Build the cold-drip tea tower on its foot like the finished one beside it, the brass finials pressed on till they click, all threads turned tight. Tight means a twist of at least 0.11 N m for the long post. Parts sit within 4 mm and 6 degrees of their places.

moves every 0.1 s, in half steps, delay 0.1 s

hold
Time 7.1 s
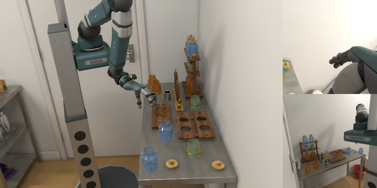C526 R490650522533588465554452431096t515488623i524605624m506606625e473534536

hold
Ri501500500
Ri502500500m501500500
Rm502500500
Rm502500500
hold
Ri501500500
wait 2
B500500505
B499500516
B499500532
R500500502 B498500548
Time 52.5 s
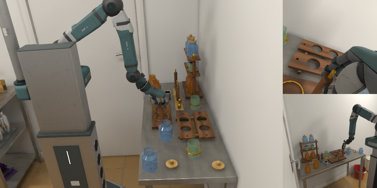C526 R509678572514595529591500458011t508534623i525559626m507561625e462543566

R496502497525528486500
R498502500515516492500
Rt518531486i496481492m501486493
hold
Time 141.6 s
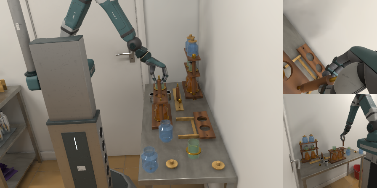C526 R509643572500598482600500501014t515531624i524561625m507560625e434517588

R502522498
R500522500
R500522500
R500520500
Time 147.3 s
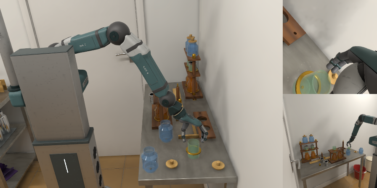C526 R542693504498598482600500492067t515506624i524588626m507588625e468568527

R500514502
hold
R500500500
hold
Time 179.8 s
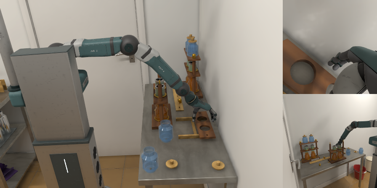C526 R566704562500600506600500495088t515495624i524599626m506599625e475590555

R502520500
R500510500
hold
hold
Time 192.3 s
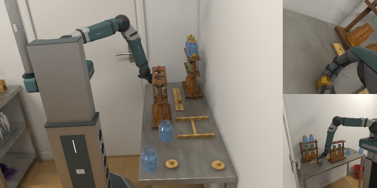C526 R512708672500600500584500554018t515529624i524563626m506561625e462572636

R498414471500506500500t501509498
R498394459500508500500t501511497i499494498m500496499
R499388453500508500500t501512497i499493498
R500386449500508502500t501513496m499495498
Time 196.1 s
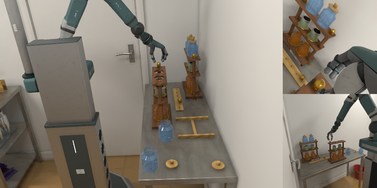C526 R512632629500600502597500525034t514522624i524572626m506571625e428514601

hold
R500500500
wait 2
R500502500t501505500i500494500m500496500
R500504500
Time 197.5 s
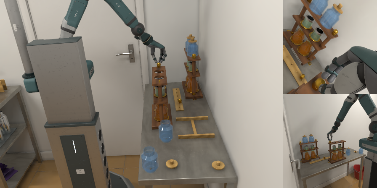C526 R512634629500600500596500528009t515534624i524557625m507559625e430514602

R500510500t500505498i499498499m500498499
R500514500t501515495i498493498m499494497
R498520500t501508497i499496499m500497499
R496526499t501504499i500498500m500499500
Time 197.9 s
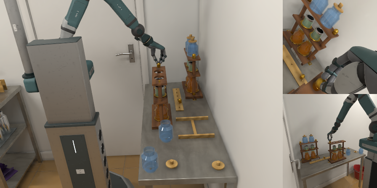C526 R513635629501600500596499528003t515538623i523556625m506556624e431515602

R494530499
R494536499
R494538499
R494540499
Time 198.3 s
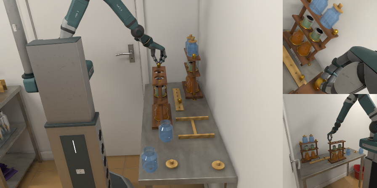C526 R512635629502600501596498528004t515537623i524556625m506557623e432515602

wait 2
R494544499
R494548499
hold
Ri499497499
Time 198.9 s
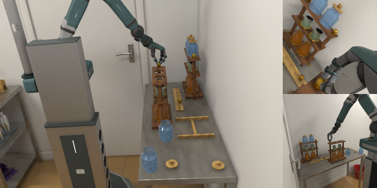C526 R513635629503600501596497528005t515537623i524557625m506558624e432516602

R508504503500500500500
hold
Ri499497499
hold
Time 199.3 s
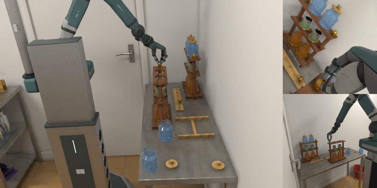C526 R514635630503600501596497527004t515537623i524555625m506557624e431515602

hold
R494506499497500506500t501503500i500499500
R488504496497500508500t500501500
R490508496499500506500t500499500i500501500m500501500
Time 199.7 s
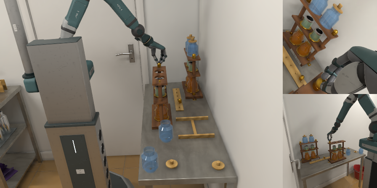C526 R513635629501600500596499528004t515538624i524556625m506557624e431515602

R496512497t500497500i500503500m500504500
R500520500t500495500i500506500m500506500
R500524500t500485500i500516500m500516501
R498528500t501483500i501518500m500518503
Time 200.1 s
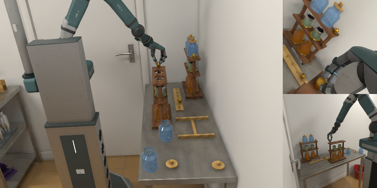C526 R512636629500600500596500527011t514533624i524560625m506559623e431515602

R500524500t501485500i499514499m500510501
Rt500497501i500503500m500501501
Rt500502501i500497501
Rt500504500
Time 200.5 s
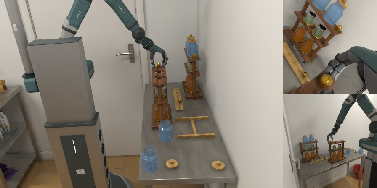C526 R512639629499600500596501527040t515519624i524575625m506572625e434517603

hold
hold
R500498500
R502494500500500498500
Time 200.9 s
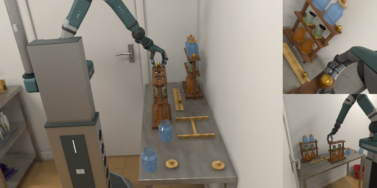C526 R512639629499600500596501527035t515522624i524572626m506571626e434517603

hold
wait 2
Rt500503501i500494500m500495500
hold
Rt500504500i500493500m500494500
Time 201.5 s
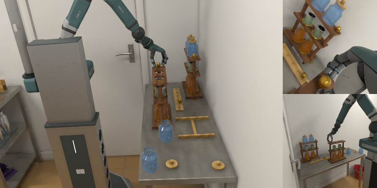C526 R512639629500600500596500527033t515522624i524570626m506570626e433517603

Rt500506500i500493500m500494500
Rt500506500i500493500m500494500
Rt500505500i500493500m500494500
Rt500500499i499498499m500494499
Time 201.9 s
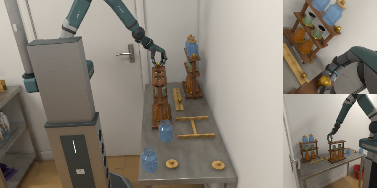C526 R512639629500600500596500527019t515528625i525562626m506562626e433517603

Rm500494500
Rt500506499i499495499m500499500
Rt501511498i499493499m500499499
Rt501514497i499492498m500498498
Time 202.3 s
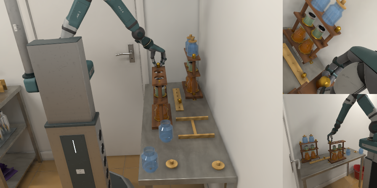C526 R512639629500600500596500527017t515527625i524561626m506558626e433517603

Rm500496498
Rm500496498
Ri499492498
hold
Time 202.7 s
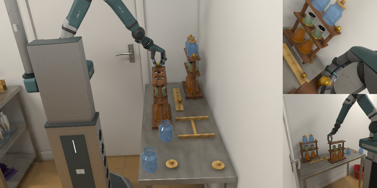C526 R512639629500600500596500527016t515529625i524560626m506558625e433517603

Rt502513497
hold
R500498500i498491497
R500496500m500496498
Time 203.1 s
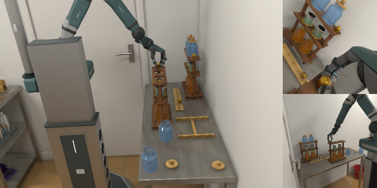C526 R512639629500600500596500527015t515529625i525560627m506558625e433517603

R500494500
R500494500
hold
R500496500
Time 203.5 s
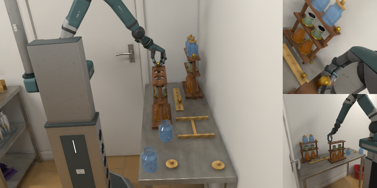C526 R512638629500600500596500527015t514529625i525560626m507558625e433516603

hold
hold
hold
R500502500
R500504500t503513497
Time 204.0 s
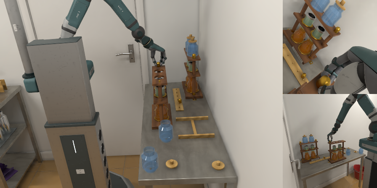C526 R512638629500600500596500527015t514529625i525560626m507558625e433516603

R500504500
hold
hold
R498500500
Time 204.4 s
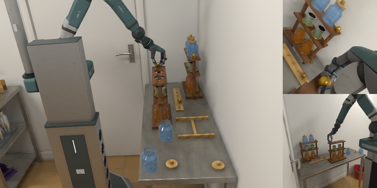C526 R512639629500600500596500527015t515529625i525560626m507558625e433517603

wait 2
Rt503510498i498493498m499497499
R500498498t501503499i499498499m500499499
R500496498t500499500i500501500m500501500
R500492500t500497500i500503500m501503500
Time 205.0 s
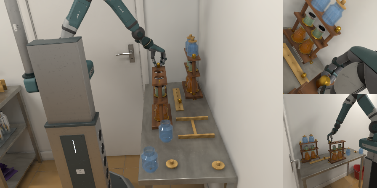C526 R512639629500600500596500527017t515528625i525561626m506559625e433517603

R500476500498498500500t500495500i500505500m500505500
R500460502494492497500t500489499i499515498m500515499
R498466502485476490500t500493500i499512499m500512500
R495482503474460482500t500498499i499506499
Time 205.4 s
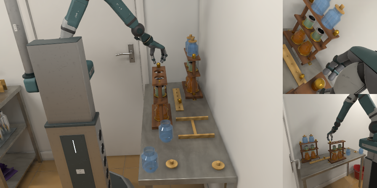C526 R512633629502600497595499532035t515520624i525571626m507569625e430515602

R495492505469452477500t500502500
R495494505467452477500i499498500
R495492503465452476500
R493492503467454477500
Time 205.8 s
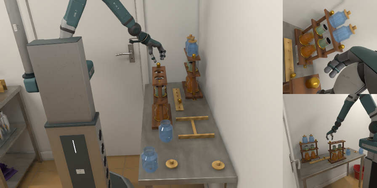C526 R512630629527593476574496567038t515521624i524573625m507573625e426513602

R495496503473464480500
R498498502480474485500
R498498502489486492500
hold
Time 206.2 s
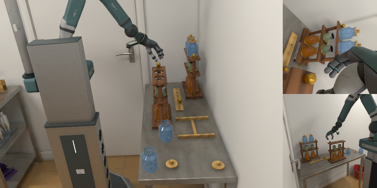C526 R512629629543585469559500581037t515521624i524573625m507573625e425512602

hold
hold
hold
B506500500
B517500500
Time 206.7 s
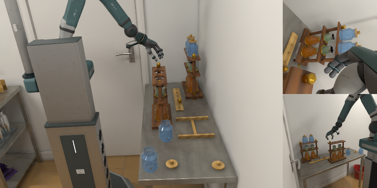C526 R512629629543585469559500581037t515521624i524573625m507573625e425512603

B530500500
B541500501
B551500501
B558500501
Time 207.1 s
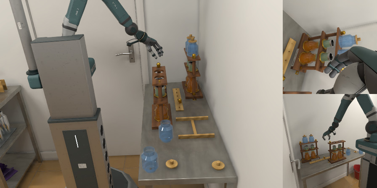C526 R512629647543585469558500581037t515521624i524573625m507573625e425512620

B562500501
B564500501
B563500501
B560500501
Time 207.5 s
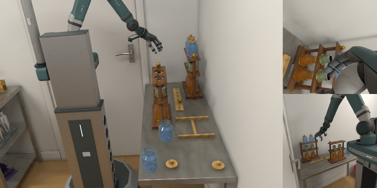C526 R513629675543585469558500581037t515521624i524573625m507573625e426512647

B555500501
B548500501
B538500500
B526500500
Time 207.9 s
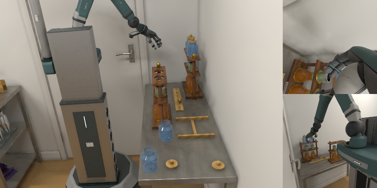C526 R514629696543585469558500581037t515521624i524573625m507573625e427512669

B513500500
hold
hold
hold
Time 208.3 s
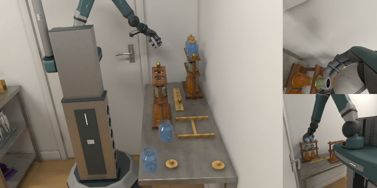C526 R514629699543585469558500581037t515521624i524573625m507573625e427512672

hold
R512528478500506500500
R524556451500512500500
R535576435500516500500
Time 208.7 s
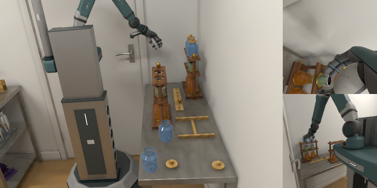C526 R516635694541585468562500579037t515521624i524573625m507573625e433515672

R540586427500518500500
R538590423500518500500
R539590421500518500500
R539588421500518500500
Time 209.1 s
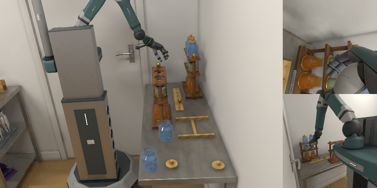C526 R525654678536585462572500570037t515521624i524573625m507573625e451527670

R539588421500518498500
R539588421498516498500
R539588421498516500500
R539590421500516500500
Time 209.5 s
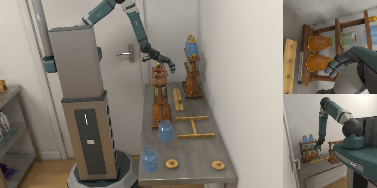C526 R532671664532585458579500561037t515521624i524573625m507573625e462539665

R539590421500516500500
R538588423500514498500
R535586429498514498500
R527572443500510500500
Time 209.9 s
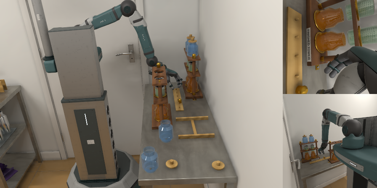C526 R541693645527585455586500551037t515521624i524573625m507573625e475563654

R518554462500506500500
R509530481
hold
hold
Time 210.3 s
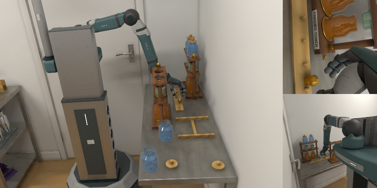C526 R544700640525585454588500548037t515521624i524573625m507573625e477570651

hold
R500520498500500500500
R501540496
R501540496
R500528500500500498500
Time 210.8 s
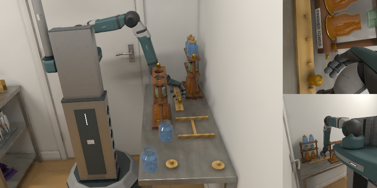C526 R544704640525585454588500548037t515521624i524573625m507573625e477574651

R500514502
hold
hold
hold
Rt500505500i500495500m500495500
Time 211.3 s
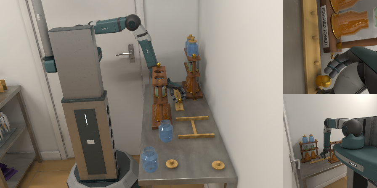C526 R544708640526585454588500548037t515521624i524573625m507573625e478578651

hold
Rt500505500i500495500m500495500
Rt500505500i500495500m500495500
Rt500504500i500495500m500495500
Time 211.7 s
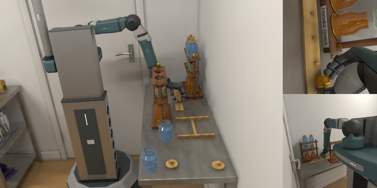C526 R544708640526585454588500548027t515526624i524567625m507568625e478578651

Rt500504500i500495500m500495500
Rt500505500i500495500m500495500
Rt500499500i500500499m500495500
Rt500503499i500498499m500499499
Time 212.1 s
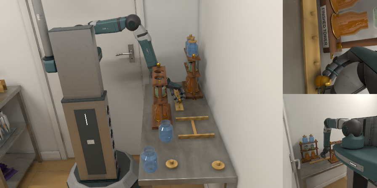C526 R544708640526585454588500548019t515528625i524563626m507562626e478578651

Rt501509498i499496499m499498499
Rt501512497i499495499m499497498
hold
R500492498i499494498m500496498
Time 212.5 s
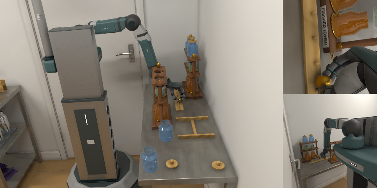C526 R544708640526585454588500548017t515530624i524563625m506562625e478578651

R500478498
R500462500m500496498
R497452504t501510497
R493436517500496500500t501512497i499493498m500495498
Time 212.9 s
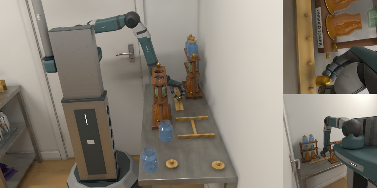C526 R544701640526585454588500548017t515530624i524563625m506562625e477571651

R486418540500492500500t501513496
R479408559500488500500i499492498m500494498
R473408571500486500500
R472412575500486502500
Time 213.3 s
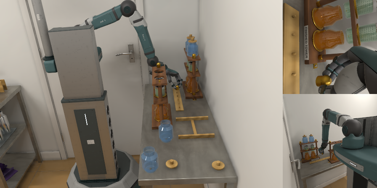C526 R540685650529585455584500554017t515531624i524563625m506562625e473558655

R472412577500486502500
R472412579500484500500
R472412579500484500500
R472412579500484500500
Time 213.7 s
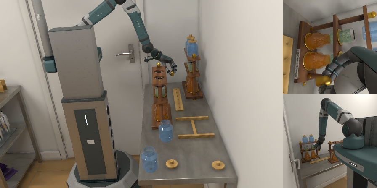C526 R533663668534585459577500564016t515531624i524562626m507562625e460536666

R472412579500484500500
R472412579500484502500
R472410579500482502500
R472412579500482500500
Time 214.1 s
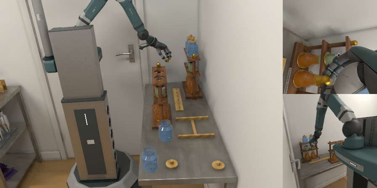C526 R527644685539585464568500573016t515531624i524562626m507562625e445522671

R472414579500484500500
R475428571502486502500
R479448559500488502500
R488468541500490500500
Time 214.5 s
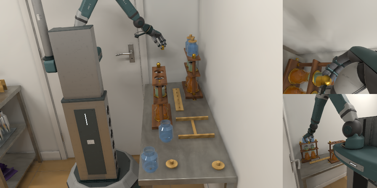C526 R522629699542585468559500580016t515531624i524562626m507562625e432514673

R495486519
hold
hold
hold
B498500500
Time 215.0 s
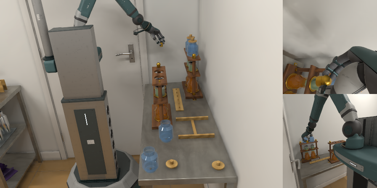C526 R521627702543585469558500582016t515531624i524562626m507562625e430514673

B493500500
B486500500
B479500500
B472500500
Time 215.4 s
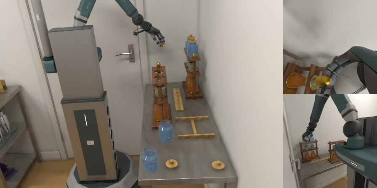C526 R521627698543585469558500582016t515531624i524562626m507562625e430514667

B465500500
B458500500
B452500500
B447500500
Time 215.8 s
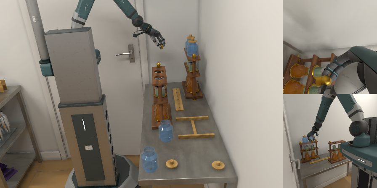C526 R521627684543585469558500582016t515531624i524562626m507562625e430514655

B442500500
B438500500
B435500500
B432500500
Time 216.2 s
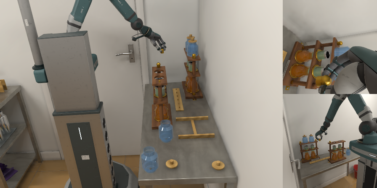C526 R520627656543585469558500582016t515531624i524562626m507562625e428514623

B430500500
B429500500
B428500500
B428500500
